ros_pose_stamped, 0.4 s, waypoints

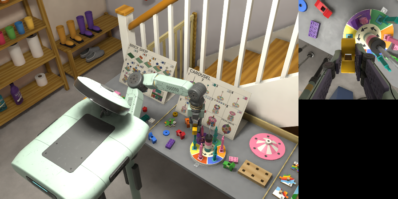R 536 -231 207, 0 1 -100, 41 -91 -1, 23. Base. Camera -495 -733 1448, 59 45 -67, 56 -82 -6
pose: {position: {x: 0.5358, y: -0.2313, z: 0.2067}, orientation: {x: -0.978, y: -0.207, z: 0.000, w: 0.004}}
gripper: {position: 0.0233}
base: {forward: 0.0000, left: 0.0000, turn_left: 0.000}

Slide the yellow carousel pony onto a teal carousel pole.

pose: {position: {x: 0.5332, y: -0.2361, z: 0.2012}, orientation: {x: -0.978, y: -0.209, z: 0.000, w: 0.000}}
gripper: {position: 0.0138}
